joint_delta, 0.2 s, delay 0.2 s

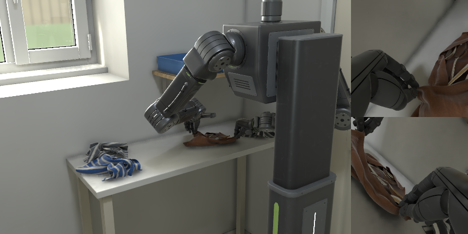R joints -23 24 -22 113 -45 -31 65, 411 -183 837, 50 0 -87, 87 0 50, 0, tips 13 37 105, 18 44 106, 3 40 106, -11 38 102, -24 40 92. L joints 38 21 -72 89 4 -46 54, 526 -30 860, 20 -14 -97, -87 42 -24, 0, tips 12 -39 101, 18 -47 105, 3 -43 103, -11 -41 102, -24 -43 92. Torso joints 823. Base. Camera -828 902 1420, 82 -50 -29, -53 -85 -3

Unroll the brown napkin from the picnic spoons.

R498500500501499500500501t505537476i497478488m501488493r500501500l500501500 L479509512531463477524500t502489495i499512495m500501500r500499500l500500500 B500500500
